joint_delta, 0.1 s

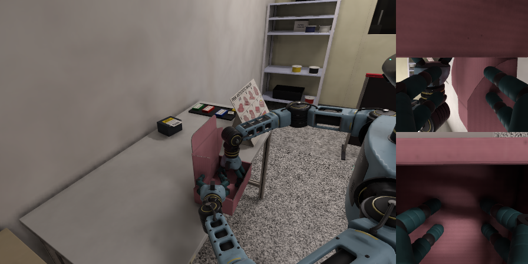R joints 85 13 -96 69 -91 82 50, 532 -36 837, 0 0 -100, -99 -11 0, 45, tips 19 -32 130, 19 29 130, -19 33 131, -19 -32 130. L joints 77 66 -99 108 -3 16 -13, 533 111 936, 47 -84 -26, 87 49 0, 49, tips 19 34 131, 19 -32 131, -19 -32 131, -19 40 131. Torso joints 638. Base. Camera 201 662 1501, 51 -72 -48, -83 -56 -5

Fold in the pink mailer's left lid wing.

R490496494493495490499504t500499501i500504501m500499501r500498500 L514423497430497502521489t500497500i500503499m500504499r500491500 T499 B500500500
